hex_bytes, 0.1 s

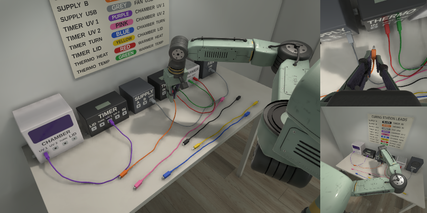R 37 565 765, -8 98 18, 91 0 42, 11. Base. Camera 647, -2 63 77, 100 3 0

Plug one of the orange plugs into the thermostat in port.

86184088E8337F471DFFF800800800
